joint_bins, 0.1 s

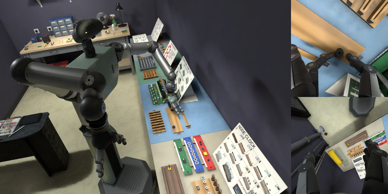R joints -6 139 1 94 -77 48 13, 429 -523 585, 0 0 -100, 0 100 0, 126, tips 0 -75 145, 23 74 147, 0 74 147, -23 74 147. L joints 65 63 -111 94 -47 -14 85, 404 403 42, 1 0 -100, -83 55 -1, 31, tips 0 26 144, 23 -102 129, 0 -22 146, -23 -101 130. Torso joints 937. Base. Camera 789 -895 1188, -35 73 -59, 93 34 -13

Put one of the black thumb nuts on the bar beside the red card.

128 128 128 128 128 128 128 255 128 128 128 128 128 128 128 128 128 128 128 128 126 126 128 125 130 129 125 30 128 128 128 128 128 128 128 127 129 128 128 128 128 128 128 128
